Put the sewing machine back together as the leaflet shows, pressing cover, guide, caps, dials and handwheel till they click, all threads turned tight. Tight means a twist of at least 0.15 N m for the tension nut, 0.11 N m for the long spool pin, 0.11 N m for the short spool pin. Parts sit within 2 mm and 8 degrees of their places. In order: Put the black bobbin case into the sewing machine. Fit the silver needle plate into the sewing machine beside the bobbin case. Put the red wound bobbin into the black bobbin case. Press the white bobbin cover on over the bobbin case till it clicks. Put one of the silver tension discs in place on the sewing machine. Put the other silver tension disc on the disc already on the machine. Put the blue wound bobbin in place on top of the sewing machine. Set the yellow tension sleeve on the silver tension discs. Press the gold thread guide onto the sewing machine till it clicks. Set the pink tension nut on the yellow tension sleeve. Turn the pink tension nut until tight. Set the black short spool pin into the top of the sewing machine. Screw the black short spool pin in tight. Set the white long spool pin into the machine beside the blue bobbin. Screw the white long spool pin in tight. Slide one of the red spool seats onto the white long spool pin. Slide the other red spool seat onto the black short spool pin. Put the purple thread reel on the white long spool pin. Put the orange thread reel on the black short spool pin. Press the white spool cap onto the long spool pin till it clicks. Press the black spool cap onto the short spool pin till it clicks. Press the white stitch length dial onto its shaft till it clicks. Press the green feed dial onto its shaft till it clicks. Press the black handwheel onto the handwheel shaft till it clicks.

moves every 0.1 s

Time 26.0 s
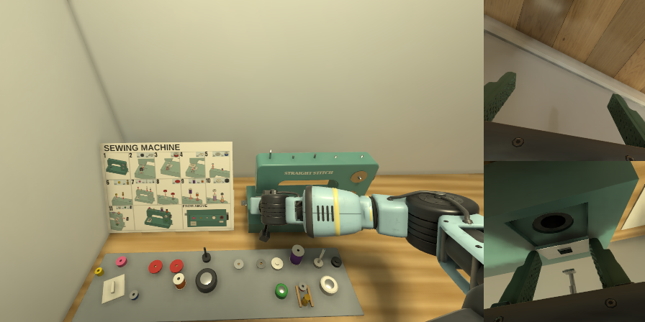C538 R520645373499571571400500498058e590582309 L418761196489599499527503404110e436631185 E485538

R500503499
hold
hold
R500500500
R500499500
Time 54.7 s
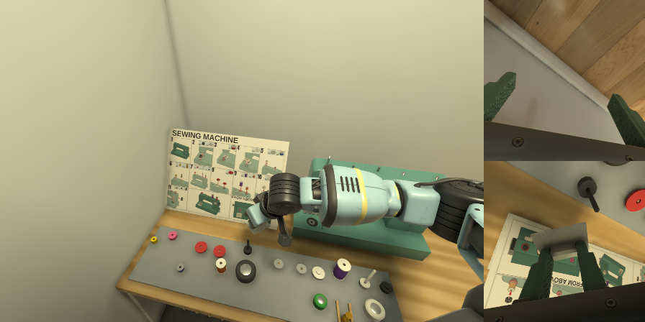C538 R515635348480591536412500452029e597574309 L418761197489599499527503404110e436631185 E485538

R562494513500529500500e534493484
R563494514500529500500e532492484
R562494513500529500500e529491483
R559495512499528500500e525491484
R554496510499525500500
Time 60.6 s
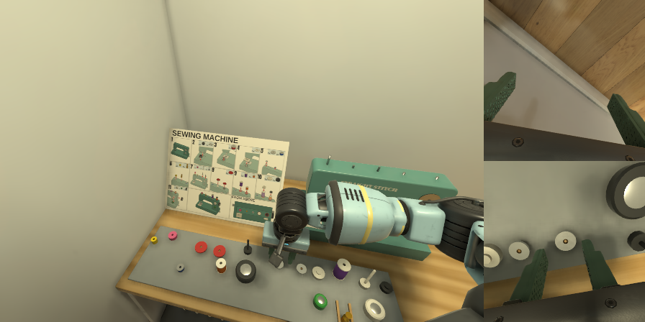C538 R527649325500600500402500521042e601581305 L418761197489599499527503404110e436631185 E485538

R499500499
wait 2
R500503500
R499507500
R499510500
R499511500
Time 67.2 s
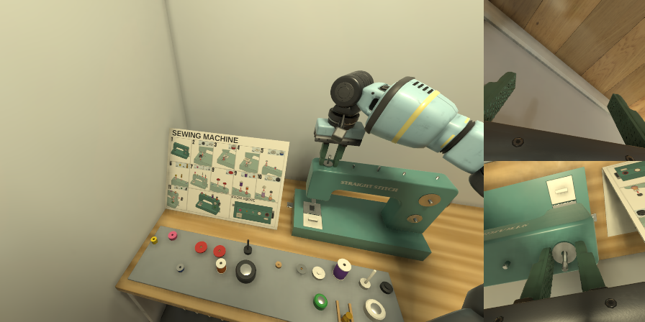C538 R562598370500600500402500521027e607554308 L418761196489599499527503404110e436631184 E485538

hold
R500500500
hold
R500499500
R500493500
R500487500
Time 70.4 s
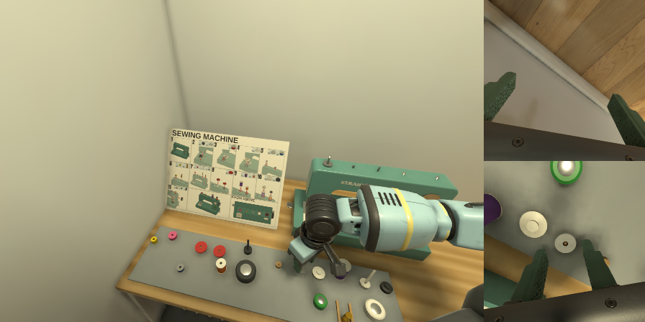C538 R543650322500600500416500446041e614575299 L418761196489599499527503404110e436631185 E485538

R499509500499501500500
R499511500
R499510500
R500508500e498500501
R500506500
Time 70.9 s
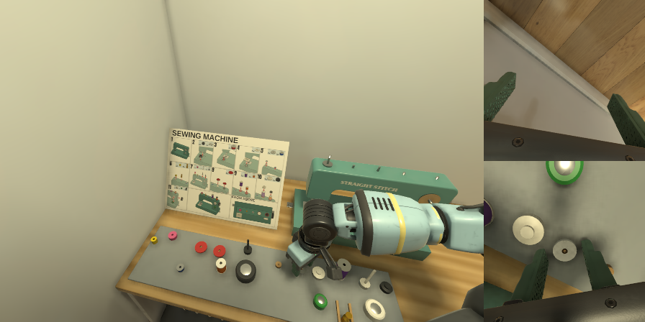C538 R543655322500600499416500446041e613577299 L418761197489599499527503404110e436631185 E485538

R500505500
hold
hold
hold
R500500501500500500483
hold
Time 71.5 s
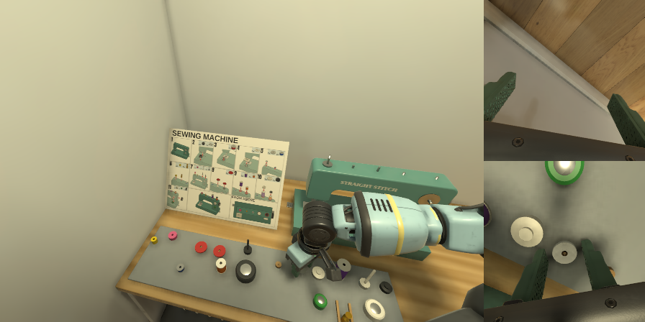C538 R543656322500600499416500446035e612577299 L418761197489599499527503404110e436631185 E485538

hold
R500500500500500500494
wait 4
R500496500
R500491500
R502483503500502500500
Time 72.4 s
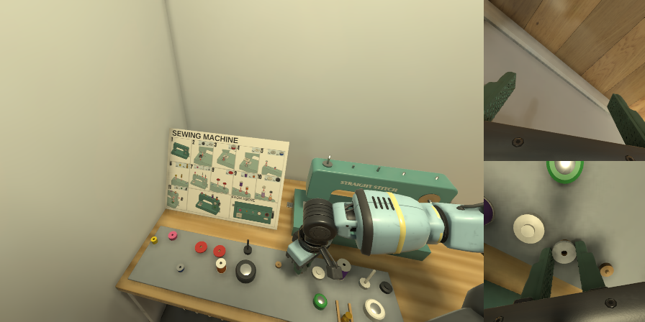C538 R543653322500600499415500447027e613576299 L418761197489599499527503404110e436631185 E485538

R503476507500504500500
R506466515500507500500
R509458521500511500500
R511454524500513500500
R511453525500513500500
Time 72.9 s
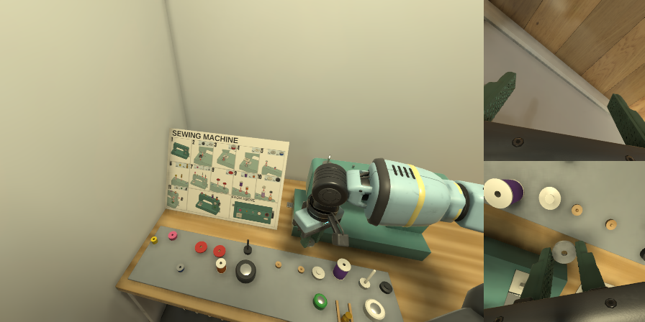C538 R547633332500600500407500462027e616569299 L418761197489599499527503404110e436631185 E485538

R511452526500513500500e502479504
R511452526500513500500e500479505
R511452526500513500500e499481505
R511452526500514500500
R511452526500514500500
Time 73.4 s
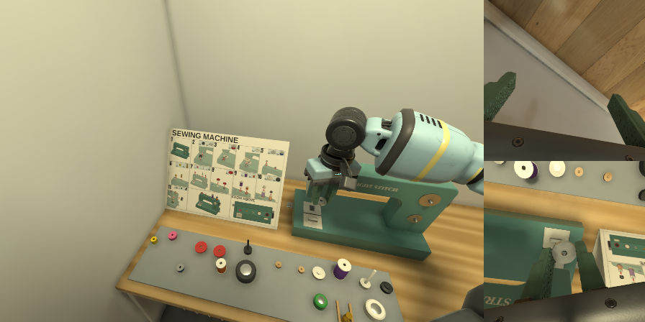C538 R553606346499600500401499487027e616558301 L418761196489599499527503404110e436631184 E485538

R511452526500513499500
R511454526500513499500
R511457527500513500500
R511461528500512500500
R511466528500511500500
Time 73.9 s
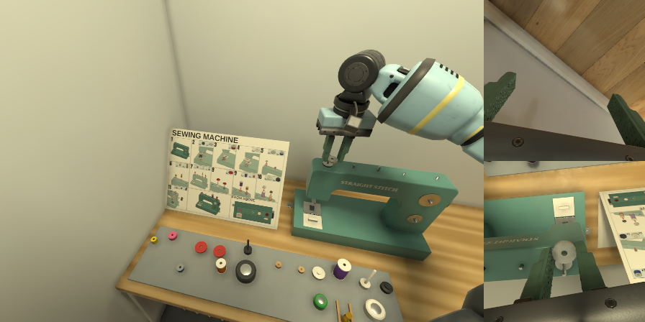C538 R559583360500600499401500510027e611550306 L418761196489599499527503404110e436631184 E485538

R509473526501509500500e486484509
R507480523501508500500e488483507
R506491517501506499500e492487504
R504501510500503499500e496493501
R502506505500501500500
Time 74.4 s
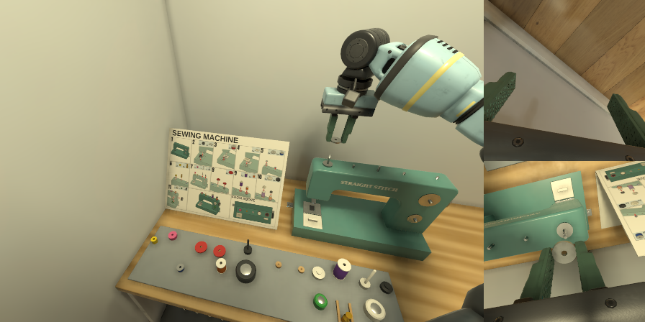C538 R562577370500600500402500521027e605543309 L418761197489599499527503404110e436631185 E485538

R500507502
R500506500
hold
hold
R500504500
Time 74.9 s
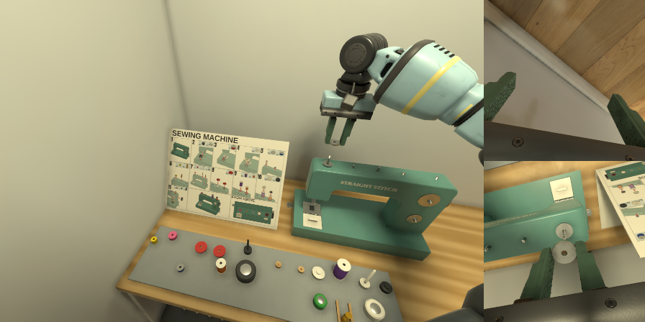C538 R562579370500600500402500521027e605544309 L418761197489599499527503404110e436631185 E485538

R500508500
R500514501
R500518501
R500518501501500500500
R500515500
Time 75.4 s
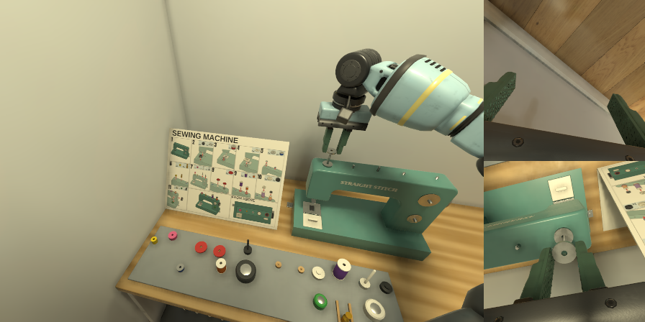C538 R562587370500600501402500521027e606547309 L418761197489599499527503404110e436631185 E485538

R500512500
R500510500
R500512500
R500515500
R500514500
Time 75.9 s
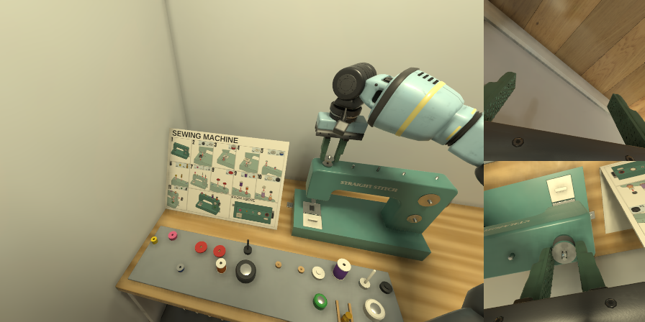C538 R562594370500600501402500521027e607550308 L418761197489599499527503404110e436631185 E485538

R500511500
R500507500
hold
R500501500
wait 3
R500500500500501500510
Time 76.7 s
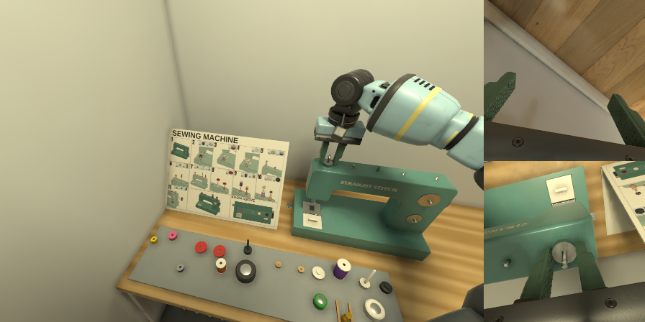C538 R562597370500600501402500521027e607552308 L418761197489599499527503404110e436631185 E485538

hold
hold
hold
R500497500
R500490500
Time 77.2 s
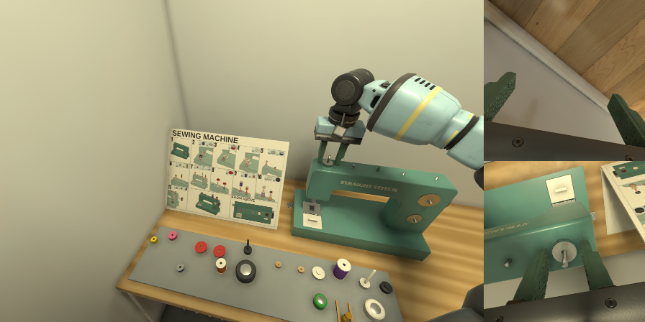C538 R562596370500600501402500522037e607552308 L418761197489599499527503404110e436631185 E485538

R499482500
R497476499e497487502
R489480495
R477491489
R463507484500500500497
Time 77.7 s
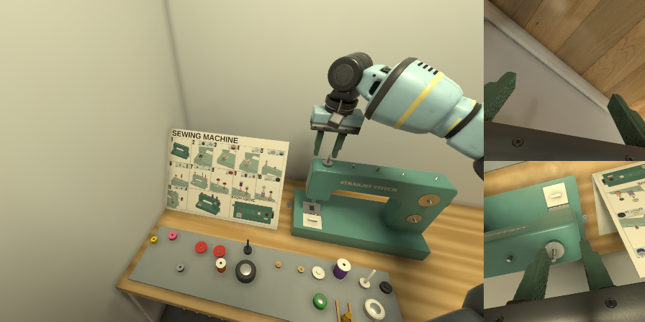C538 R555588367500600501402500522037e605548309 L418761197489599499527503404110e436631185 E485538

R452519479
R447528476
R446530476e478511511
R447532477499500500500e474511511
R447533476e471514511
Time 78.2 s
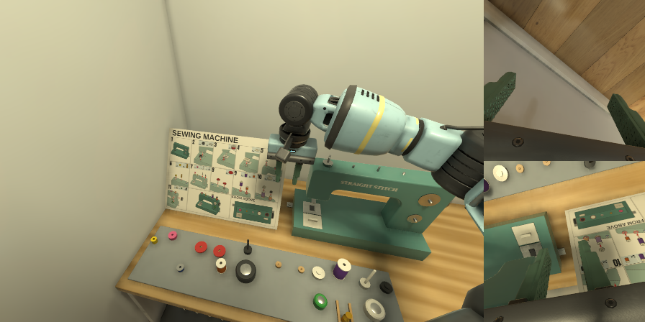C538 R527603354500600500402500522034e595554314 L418761197489599499528503404110e436631185 E485538

R447533476
R448534477
R448533477
R448534476
R447534477e457517503
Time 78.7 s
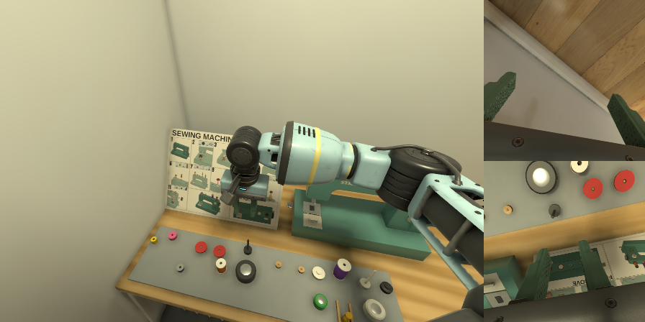C538 R499621341500600500402500522034e575564318 L418761196489599499527503404110e436631184 E485538

R447533477e454516500
R447533477e453517497
R448533477e451518493
R449534477e451519489
R449531478e450517485
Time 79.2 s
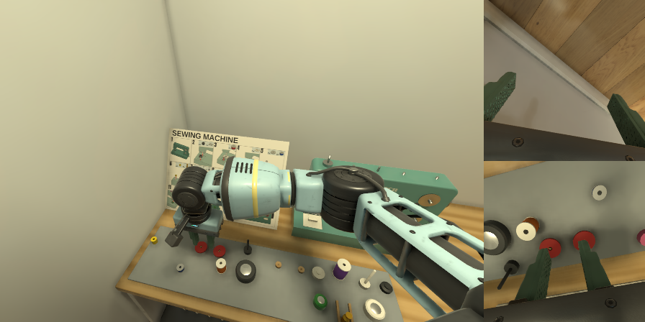C538 R471639329500600500402500521034e549573316 L418761197489599499527503404110e436631185 E485538

R456529480e455515484
R464522484
R475516489
R485509493
R493505497
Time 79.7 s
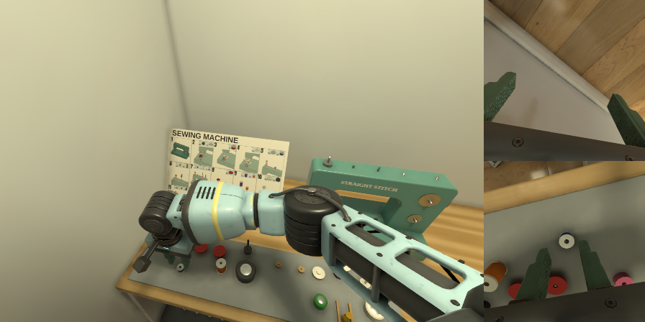C538 R457648322500600500402500521034e531578308 L418761197489599499527503404110e436631185 E485538

hold
hold
hold
R500503501
R499506501
R499511500500499500500
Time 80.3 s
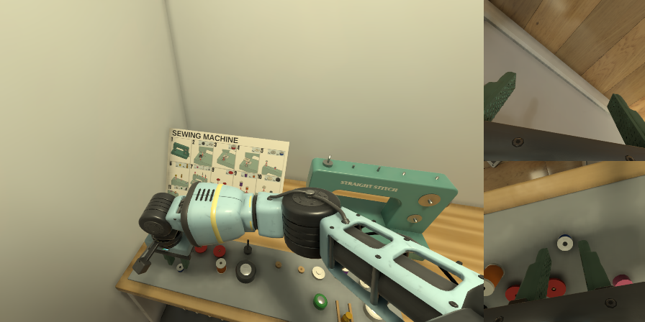C538 R456650322500600500402500521034e530579307 L418761196489599499527503404110e436631185 E485538

R499514500
R500515501
R500513500
R500509500
R500505500
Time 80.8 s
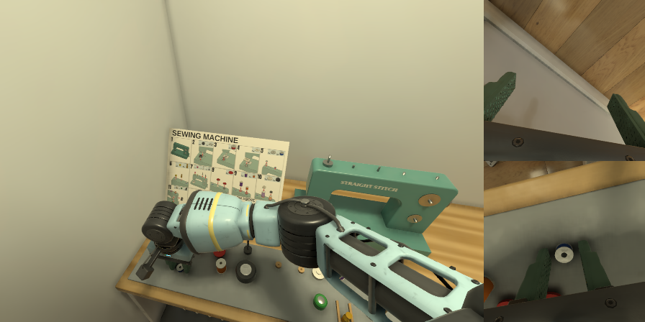C538 R456657322500600500402500521034e529583305 L418761196489599499527503404110e436631185 E485538

hold
hold
hold
R500500500500500500483
hold
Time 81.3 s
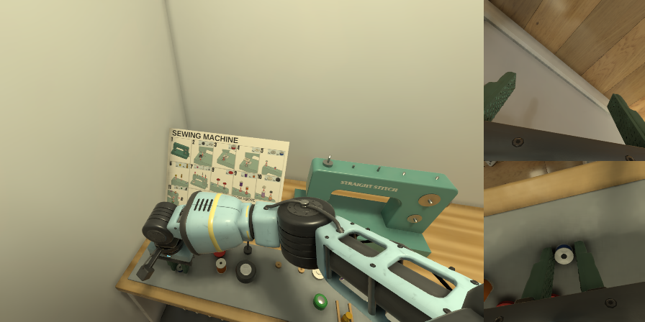C538 R456657322500600500402500521020e529583305 L418761196489599499527503404110e436631185 E485538

hold
R500500500500500500495
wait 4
R500497500
R501492500
R508486502
R518481505
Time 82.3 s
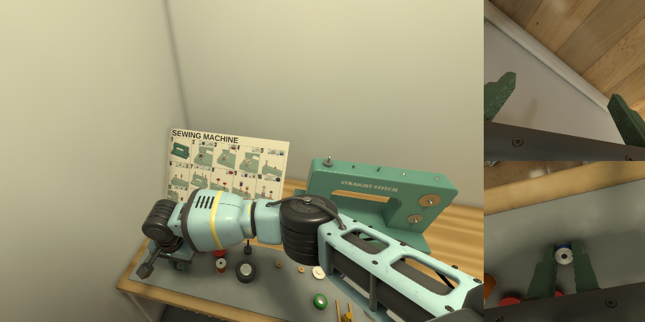C538 R457654322500600500402500520019e531582307 L419761197489599499527503404110e436631185 E485538

R533476510e537487520
R547473513e550484522
R555471516e557484519
R558470516e558484514
R559471516e558483509
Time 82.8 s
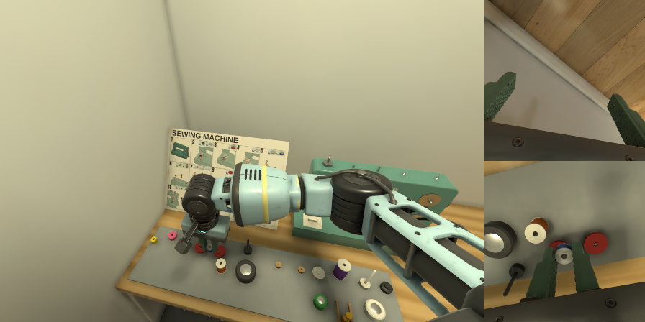C538 R481640329499600500402499521019e557574316 L418761196489599499527503404110e436631184 E485538

R559470517e557482504
R558470516e555482500
R558471516e553481496
R558471516
R558469517
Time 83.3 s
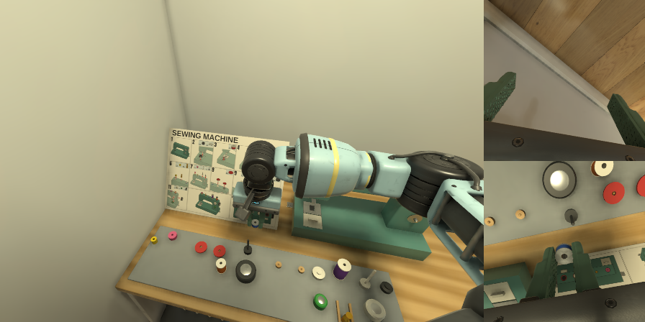C538 R512624338499600500402499521019e586564316 L418761197489599499527503404110e436631184 E485538

R558471517
R558471517
R558471516e539482482
R557470516e536482480
R557470516e532484480
